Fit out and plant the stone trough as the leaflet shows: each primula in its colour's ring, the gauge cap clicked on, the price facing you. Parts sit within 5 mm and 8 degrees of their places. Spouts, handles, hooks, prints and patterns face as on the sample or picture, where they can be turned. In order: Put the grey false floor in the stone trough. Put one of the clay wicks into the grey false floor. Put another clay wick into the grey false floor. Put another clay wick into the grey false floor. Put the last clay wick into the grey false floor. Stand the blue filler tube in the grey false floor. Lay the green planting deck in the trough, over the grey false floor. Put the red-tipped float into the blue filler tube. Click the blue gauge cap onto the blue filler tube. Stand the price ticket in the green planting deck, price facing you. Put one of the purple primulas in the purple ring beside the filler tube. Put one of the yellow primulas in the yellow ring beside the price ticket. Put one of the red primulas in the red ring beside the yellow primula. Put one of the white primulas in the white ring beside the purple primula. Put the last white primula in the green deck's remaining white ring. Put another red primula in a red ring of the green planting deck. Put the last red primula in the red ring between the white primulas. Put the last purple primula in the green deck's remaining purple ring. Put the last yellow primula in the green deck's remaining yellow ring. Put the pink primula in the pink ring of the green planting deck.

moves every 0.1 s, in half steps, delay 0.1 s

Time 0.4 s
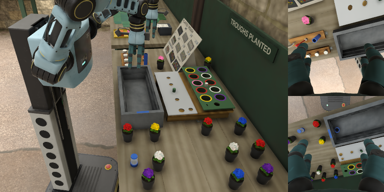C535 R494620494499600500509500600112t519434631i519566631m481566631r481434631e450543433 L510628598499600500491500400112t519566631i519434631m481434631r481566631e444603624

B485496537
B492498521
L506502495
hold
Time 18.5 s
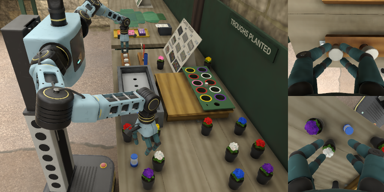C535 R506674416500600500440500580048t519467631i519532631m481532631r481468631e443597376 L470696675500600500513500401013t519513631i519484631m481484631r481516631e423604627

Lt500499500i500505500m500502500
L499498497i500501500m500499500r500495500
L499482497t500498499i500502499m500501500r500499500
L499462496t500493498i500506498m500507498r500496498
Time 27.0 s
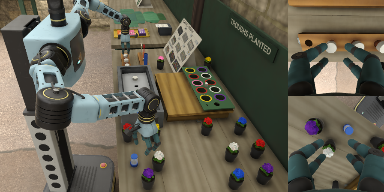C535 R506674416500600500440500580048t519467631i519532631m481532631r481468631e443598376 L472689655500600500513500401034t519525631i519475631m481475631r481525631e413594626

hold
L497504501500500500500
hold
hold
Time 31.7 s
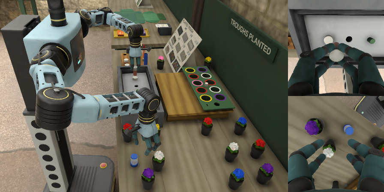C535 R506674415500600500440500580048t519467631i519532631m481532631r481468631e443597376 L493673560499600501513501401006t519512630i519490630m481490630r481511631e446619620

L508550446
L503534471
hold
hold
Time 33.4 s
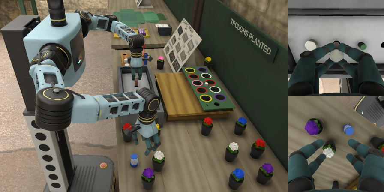C535 R506674415500600500440499580048t519467631i519532631m481532631r481468631e443597376 L494681553499600500513500401006t519512630i519490630m481490630r481511630e451624616

L498536499
L498540499
L497542501
L497540501
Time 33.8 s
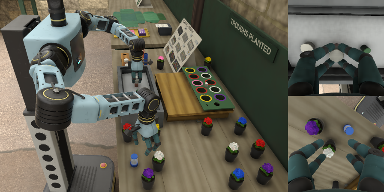C535 R506674415500600500440499580048t519467631i519532631m481532631r481468631e443597376 L494686553498600500514500401006t518512630i519490630m481490630r481511630e451626615

L497534501
L498522499
hold
L497504501
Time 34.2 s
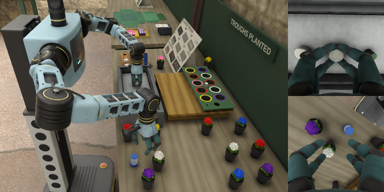C535 R506674415500600500440499580048t519467631i519532631m481532631r481468631e443597376 L494692553498600500514500401006t518512630i519490630m481490630r481511630e451628615

hold
hold
hold
Lt500496499i500508497m500508497r500491496
Lt500499500i500503499m500503499r500497499
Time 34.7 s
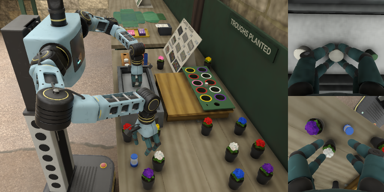C535 R506674415500600500440499580048t519467631i519532631m481532631r481468631e443597376 L494692553498600500514500401006t518512630i519490630m481490630r481511630e451628615

Lt500501500i500499500m500499500r500501500
Lt500503500i500497500m500497500r500503500
Lt500505500i500495500m500495500r500504500
Lt500513500i500485500m500486500r500513500
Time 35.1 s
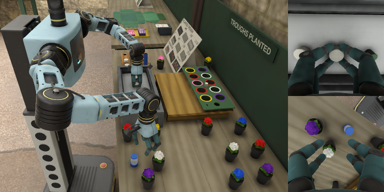C535 R506674415500600500440499580048t519467631i519532631m481532631r481468631e443597376 L494692553498600500514500401012t519515630i519487631m481487631r481514631e451628615

Lt500515501i500483500m500484500r500514500
Lt500507501i500485500m500491500r500509500
Lt500500501i500493500r500503500
Li500501500
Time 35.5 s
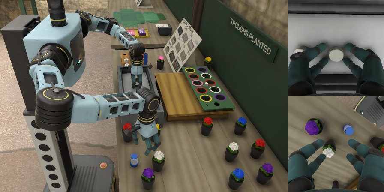C535 R506674415500600500440499580048t519467631i519532631m481532631r481468631e443597376 L494692553498600500514500401039t519526631i519471631m481474631r481526631e451628615

Lt500498500i500504500r500499500
hold
L498496499
L498488499
L497474503
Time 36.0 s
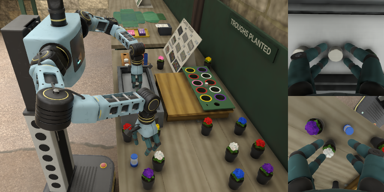C535 R506674415500600500440499580048t519467631i519532631m481532631r481468631e443597376 L494692553498600500514500401034t519525631i519475631m481474631r481525631e451628615

L494454519
L490438539
L481436574
L474442605
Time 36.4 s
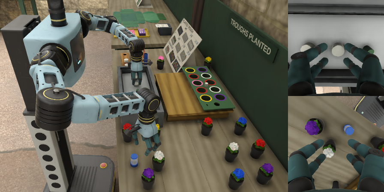C535 R506674415500600500440499580048t519467631i519532631m481532631r481468631e443597376 L493684556499600500513500401034t519525631i519475631m481474631r481525631e447622619

L467456628
L465468640
L464480644
L465486646
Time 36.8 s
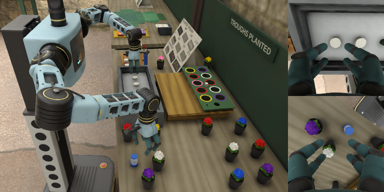C535 R506674415500600500440499580048t519467631i519532631m481532631r481468631e443597376 L489677576499600499513499401034t519525631i519475631m481474631r481525631e430606626

L465492646
L465496646503500499500e418426494
L463502646
L463508646
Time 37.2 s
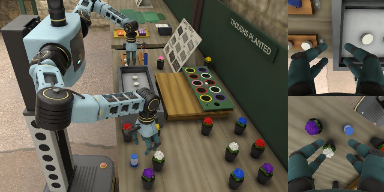C535 R506674415500600500440499580048t519467631i519532631m481532631r481468631e443597376 L484676597499600499513499401034t519525631i519475631m481474631r481525631e419595626

L463520646
L465532642
L466546630503500499500
L469558614
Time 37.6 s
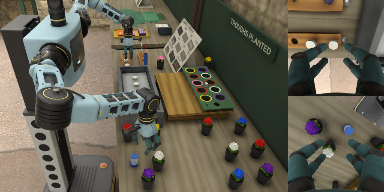C535 R506674415500600500440499580048t519467631i519532631m481532631r481468631e443597376 L478680623499600499513499401034t519525631i519475631m481474631r481525631e411588624

L475558587
L484550560
L490532532
hold
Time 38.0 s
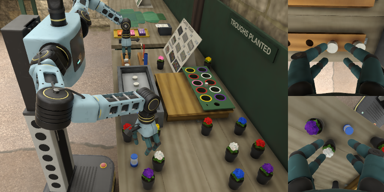C535 R506674416500600500440500580048t519467631i519532631m481532631r481468631e443597376 L475689637500600500514500401034t519525631i519475631m481474631r481525631e413591625

hold
hold
hold
hold
L499500497
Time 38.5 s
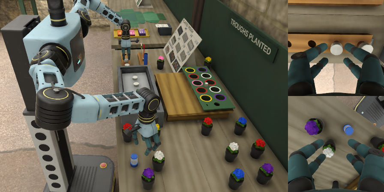C535 R506674416500600500440500580048t519467631i519532631m481532631r481468631e443597376 L474690638500600500513500401034t519525631i519475631m481474631r481525631e413591625

L499500496
hold
hold
L499498497
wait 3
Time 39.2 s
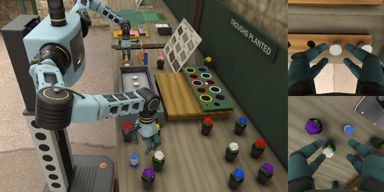C535 R506674416500600500440500580048t519467631i519532631m481532631r481468631e443597376 L474690638500600500513500401034t519525631i519475631m481474631r481525631e413591625

L498510499499502497500t500494500i500504500m500505500r500495500
L497520501
L498528499t500494500i500504500r500495500
L498528499t500494500i500504500m500505500r500495500
L498524499t500494500i500504500r500495500
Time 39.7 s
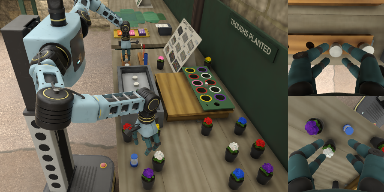C535 R506674416500600500440500580048t519467631i519532631m481532631r481468631e443597376 L474694638500600500513499401024t519518631i519479631m481479631r481520631e415592626

L498516499t500494500i500504500m500504500r500495500
L498510499t500494500i500504500m500504500r500495500
Lt500494499i500504500m500504500r500495500
Lt500494499i500504500m500504500r500495500
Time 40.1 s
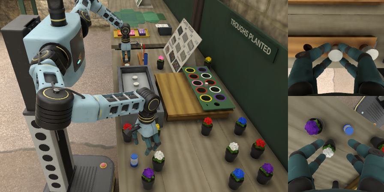C535 R506674416500600500440500580048t519467631i519532631m481532631r481468631e443597376 L474696638501600500513499401012t519511631i519483631m481484631r481514631e416593626

L498496499t500500499i500504500m500499500r500495500
L498482499t500501500i500504500r500495500
L499464497t500497499i500503499m500505498r500496498
L501438484t500493498i500507497m500511496r500493496e473480494
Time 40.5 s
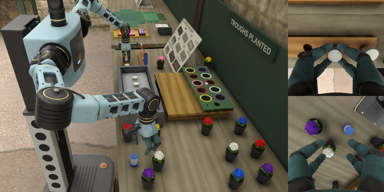C535 R506674416500600500440500580048t519467631i519532631m481532631r481468631e443597376 L475695638501600500513500401008t519510631i519486631m481483631r481511632e415592626

L504418466t500490497i500512495m500515495r500488494
L510406440
L514402421t500493497i500512495
L517408403i500511495
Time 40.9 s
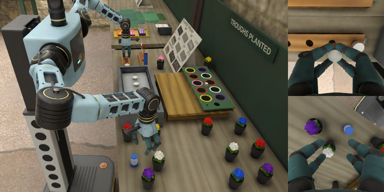C535 R506674416500600500440500580048t519467631i519532631m481532631r481468631e443597376 L476683632501600500513500401003t519507631i519487631m481486630r481510630e409587624

L520418389
L521436377
L524450369
L525464363
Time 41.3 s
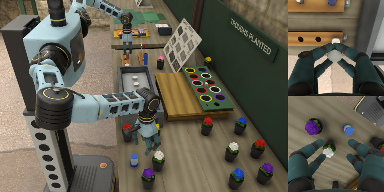C535 R506674415500600500440500580048t519467631i519532631m481532631r481468631e443597376 L479670614501600500513500401003t519507630i519487630m481486630r481510630e409586623

L527478360
L525490359
L525498359
L525504359
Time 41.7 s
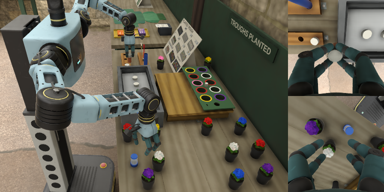C535 R506674415500600500440500580048t519467631i519532631m481532631r481468631e443597376 L484667592500600501512500401003t519507630i519487630m481486630r481510630e419595626

L527506360
L527508360
L525508359e629614456
L525508357
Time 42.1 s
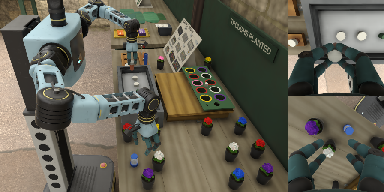C535 R506674415500600500440500580048t519467631i519532631m481532631r481468631e443597376 L488668569500600500513500401003t519507630i519487630m481486630r481510630e438613624

L525508357
L525510359
L525512359
L525514359
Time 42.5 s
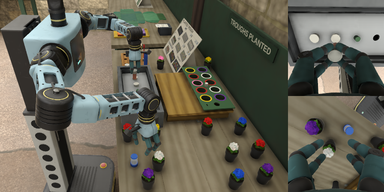C535 R506674415500600500440500580048t519467631i519532631m481532631r481468631e443598376 L493670547500600500513500401003t519507630i519487630m481486630r481510630e458628610

L524520361e597530390
L522528369e583518396
L520534383
L515538412
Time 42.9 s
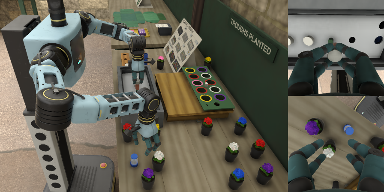C535 R506674415500600500440500580048t519467631i519532631m481532631r481468631e443598376 L497674525500600501513501401003t519507630i519487630m481486630r481510630e472632593

L509536444
L502528473
hold
L498506499
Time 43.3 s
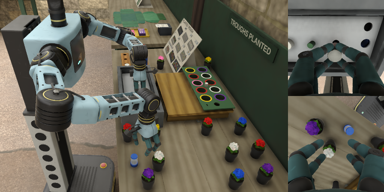C535 R506674415500600500440499580048t519467631i519532631m481532631r481468631e443598376 L499679515500600500513500401003t519507630i519487630m481486630r481510630e475635587

hold
hold
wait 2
L499500504
L498500506
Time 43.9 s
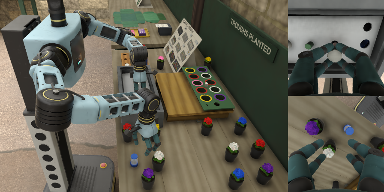C535 R506674415500600500440499580048t519467631i519532631m481532631r481468631e443598376 L499680515500600500513500401003t519507630i519487630m481486630r481510630e475635587

hold
L497498503
hold
hold
L499508502502500501500
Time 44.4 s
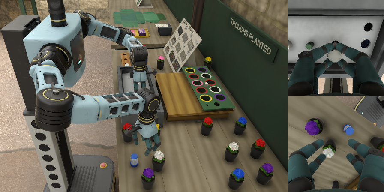C535 R506674415500600500440499580048t519467631i519532631m481532631r481468631e443598376 L499680515500600500513500401003t519507630i519487630m481486630r481510630e475635587

L499518502
L499530502
L499536502
L497540501
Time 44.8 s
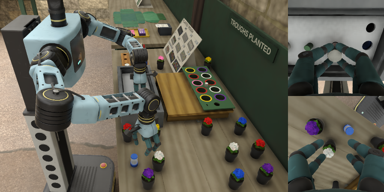C535 R506674415500600500440499580048t519467631i519532631m481532631r481468631e443598376 L499684515500600501513501401003t519507630i519487630m481486630r481510630e474636587

L497542501
L497540501
L497534501
L499522502
